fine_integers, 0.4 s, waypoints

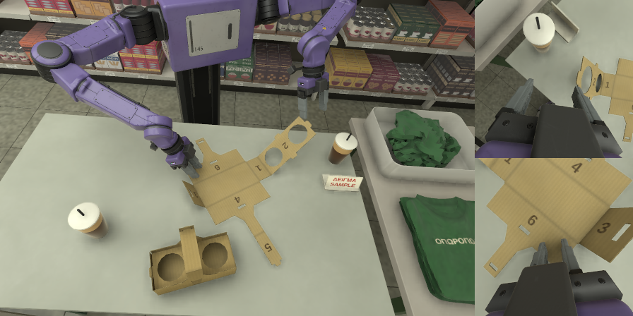R 503 -208 19, 26 39 -88, 84 -55 1, 30. L 503 225 159, 42 5 -90, 12 -99 0, 79. Base. Camera 981 -316 767, -51 28 -81, 40 91 7
50306,-20833,1896,-25005,-13574,-6329,2989,50325,22518,15905,-30318,-1842,-6802,7903,0,0,0

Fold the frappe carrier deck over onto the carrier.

50339,-20777,1571,-24997,-13534,-6292,3001,51405,14084,20564,-30349,-1809,-6780,7989,-1,0,1
